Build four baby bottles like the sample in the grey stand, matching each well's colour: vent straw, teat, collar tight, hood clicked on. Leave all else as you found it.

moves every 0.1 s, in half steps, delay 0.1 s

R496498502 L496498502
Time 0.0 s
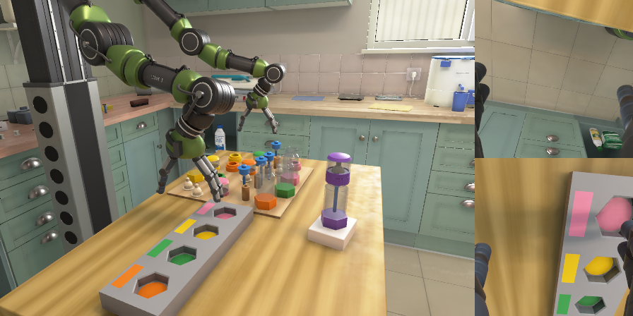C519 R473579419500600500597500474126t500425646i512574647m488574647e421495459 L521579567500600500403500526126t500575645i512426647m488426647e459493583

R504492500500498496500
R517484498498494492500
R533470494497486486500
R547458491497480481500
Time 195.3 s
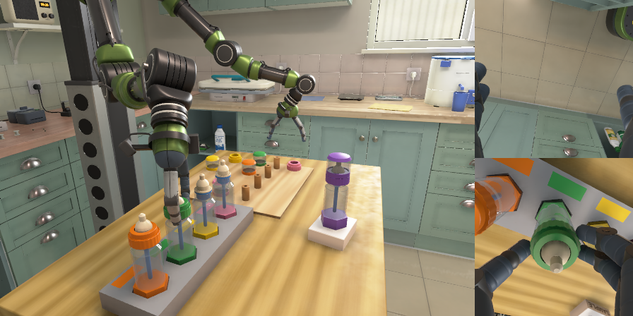C519 R476566375500600502491498600042t500470645i512529646m488530647e426519463 L553591576500600500403500526126t500575645i512426647m488426647e492505593

Rt500504499i500497499m500497499
Rt500509497i500494498m500493498
R498498501500508500500t500515496i500492498m500490498
R497500504500546500500
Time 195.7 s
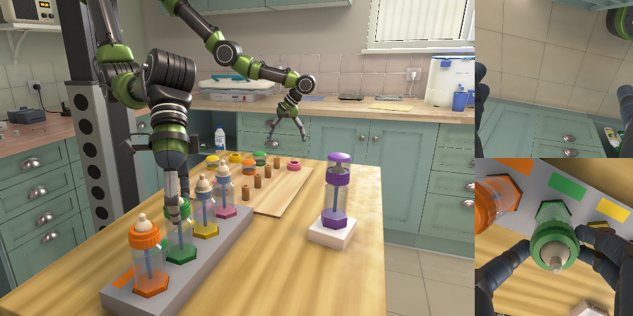C519 R476566375500600502491498600040t500471645i512528646m488528646e426519464 L553591576500600500403500526126t500575645i512426647m488426647e492505593

R497500504501590502500i500491498m500490498
R497500504501622502500t500512497
R496500502498634501500
R496502502498638501500
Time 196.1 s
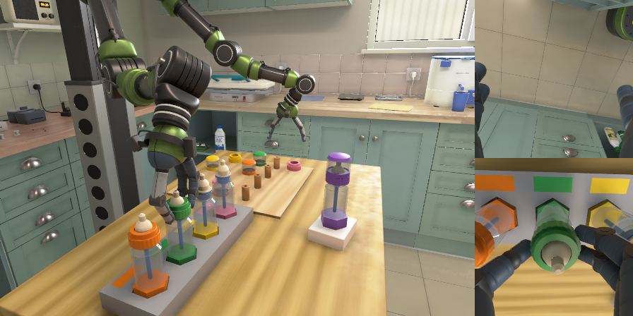C519 R475566376502600502550497587039t500472645i512528646m488528646e432515459 L553591576500600500403500526126t500575645i512426647m488426647e492505593

R496502502499640503500
R496502505501640502500
R496500505501634502500t500509498i500493499m500492498
R496498505501598502500t500503500i500498500m500497500
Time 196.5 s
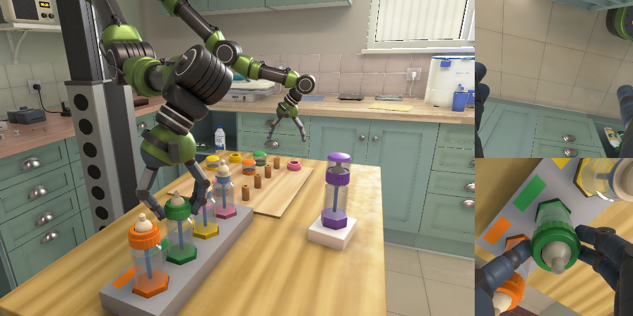C519 R475566375503600500597497524039t500472645i512528646m488528646e439504449 L553591576500600500403500526126t500575645i512426647m488426647e492505593

R496498505501556502500t500499500i500501500m500501500
Rt500498500i500502500m500502500
R497498504502496499500t500497500i500503500m500503500
R499496503502456499500t500496500i500504500m500504500
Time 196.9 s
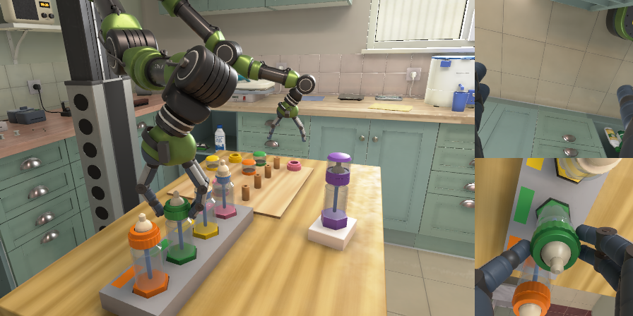C519 R475567376502600499600498500043t500469645i512530646m488530647e441500446 L553591576500600500403500526126t500575645i512426647m488426647e492505593

R499496503500414500500t500495500i500505500m500505500
R499496503500384500500i500503500
R499496503498370501500m500502500
R499496503498366501500
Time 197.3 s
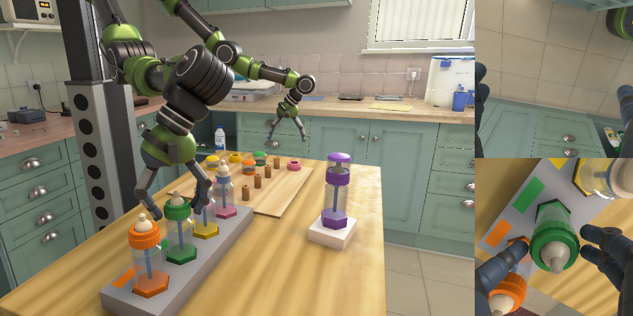C519 R475566375502600502583497556053t500465645i512534646m488535647e436509454 L553591576500600500403500526126t500575645i512426647m488426647e492505593

R499498503498364501500i500501500
R499498503498364501500
R498496501497370499500t500504500i500496500m500496500
R497496499497402499500m500495500
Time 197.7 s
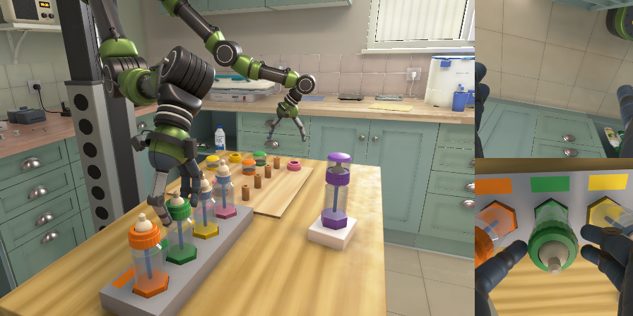C519 R476566376500600503528497596053t500464645i512535646m488535647e430516460 L553591576500600500403500526126t500575645i512426647m488426647e492505593

R497496499497440499500t500504500m500495500
Rt500504500i500496500m500495500
R497500504500500500500t500504500i500496500m500495500
R497500504500544500500t500504500i500496500m500499500
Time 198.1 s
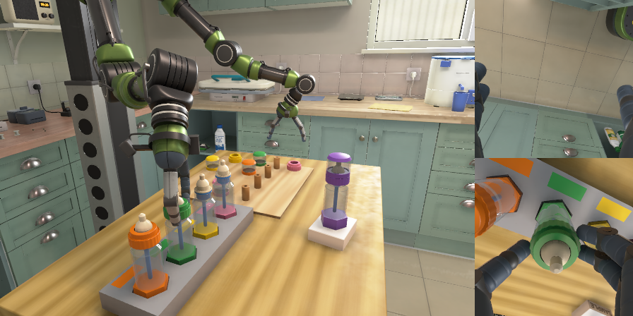C519 R476566375500600502493498600043t500469645i512530646m488530647e426519463 L553591576500600500403500526126t500575645i512426647m488426647e492505593

R497500504500586500500t500501500i500499500m500499500
R496500502500618500500t500506499i500496499m500494499
R496500502498634501500t500511497i500493498m500490497
R496500502498638501500t500513496i500491498m500490497
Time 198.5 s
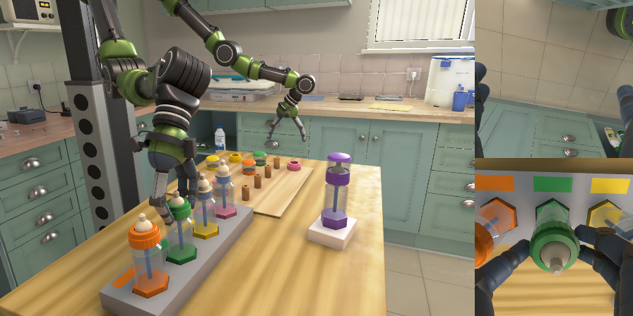C519 R475567376501600503541497591041t500470645i512528646m488528647e430517461 L553591576500600500403500526126t500575645i512426647m488426647e492505593

R496500502498640501500t500513497m500490498
R497500504498640501500
R496498505501634502500t500509498i500493499m500492499
R496498505501598502500t500503500i500498500m500497500
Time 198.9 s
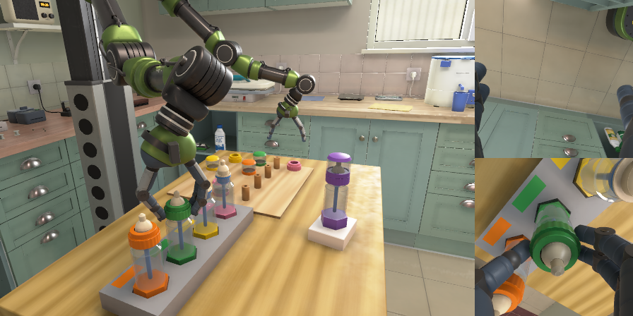C519 R475567376503600500597497523039t500471645i512528646m488528646e439504449 L553591576500600500403500526126t500575645i512426647m488426647e492505593

R495496503501556502500t500499500i500501500m500501500
R496496502501520502500t500498500i500502500m500502500
R497496504500494500500t500497500i500503500m500503500
R499496503500454500500t500496500i500504500m500504500
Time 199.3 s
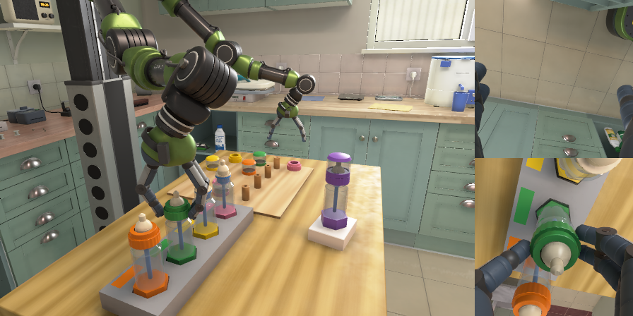C519 R475567376502600500600498500043t500469645i512530646m488530647e441500446 L553591576500600500403500526126t500575645i512426647m488426647e492505593

R499496503500416500500
R500496500500386500500i500503500m500503500
R498496501500372500500t500498500
R499496503497364499500
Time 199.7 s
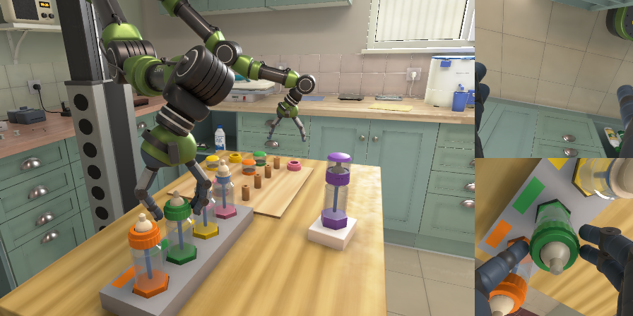C519 R475567375502600502583497555051t500466645i512533646m488534647e436509453 L553591576500600500403500526126t500575645i512426647m488426647e492505593

R499496503497362499500t500498501i500501501m500501500
R499498503497362499500m500501500
R498496501497370499500t500504500i500496500m500496500
R497496499496402500500t500505500i500495500m500495500
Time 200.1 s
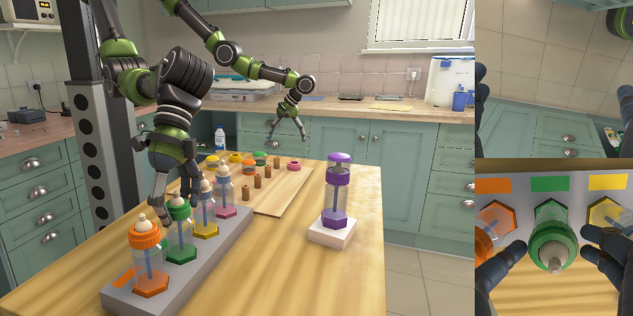C519 R476567376501600503518497598052t500465646i512534647m488534647e428518462 L553591576500600500403500526126t500575645i512426647m488426647e492505593

R497496499496440500500t500505500i500495500m500495500
R498498501t500505500i500495500m500495500
R497500504500502500500t500505500i500495500m500495500
R497500504502544499500t500501500i500499500m500499500
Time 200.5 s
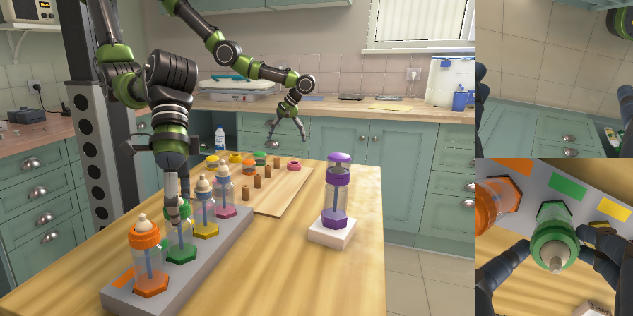C519 R476566375500600502493498600042t500470646i512529647m488529647e426519463 L553591576500600500403500526126t500575645i512426647m488426647e492505593

R497500504502586499500t500505499i500496499m500496499
R496502502500618500500t500510497i500493498m500493498
R496500502498634501500t500514496i500490497m500490497
R496500502499638503500i500491498
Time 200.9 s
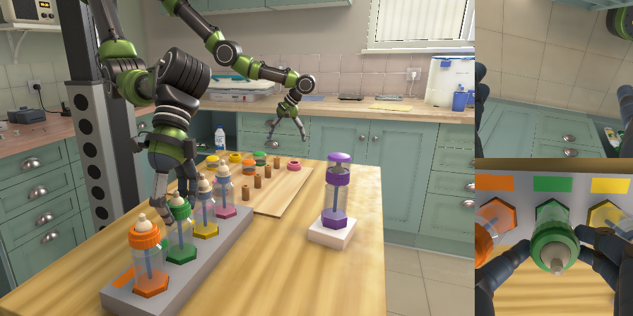C519 R475567376502600503550497587039t500471645i512528646m488528646e432515459 L553591576500600500403500526126t500575645i512426647m488426647e492505593

R496500502499640503500i500490498m500490498
R497500504499640503500
R496498505499634503500t500509498i500493499m500493499
R496498505499598503500t500503500i500497500m500498500
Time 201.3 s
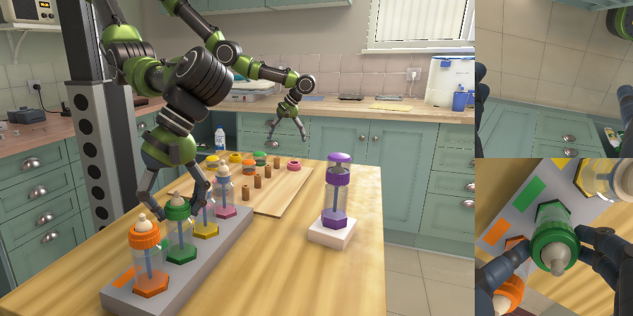C519 R475567376503600501594497533039t500471645i512528646m488528646e438507452 L553591576500600500403500526126t500575645i512426647m488426647e492505593

R495496503501556502500t500499500i500501500m500501500
R496496502500524500500t500498500i500502500m500502500
Rt500497500i500503500m500503500
R497496504t500496500i500504500m500504500
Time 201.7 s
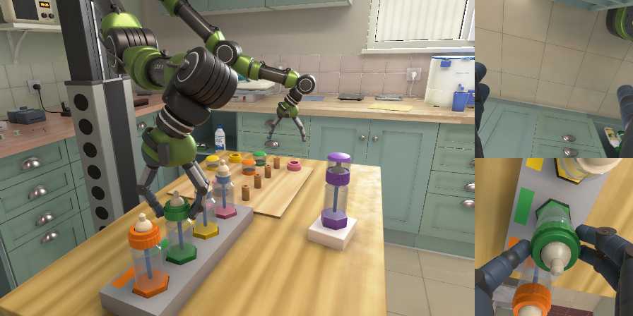C519 R475567376502600500600498499043t500469645i512530646m488530646e441500445 L553591576500600500403500526126t500575645i512426647m488426647e492505593

Rt500496500i500505500m500505500
Rt500496500
hold
R499498503500476500500
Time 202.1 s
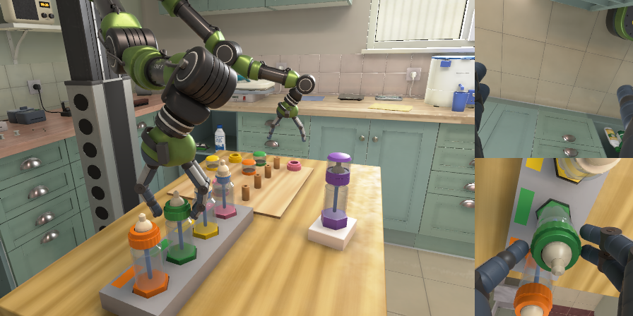C519 R475567376502600500600498498052t500465645i512534646m488534646e441500445 L553591576500600500403500526126t500575645i512426647m488426647e492505593

R501496502500432500500
R499496503500394500500
R499496503500372500500
R496496502498366501500
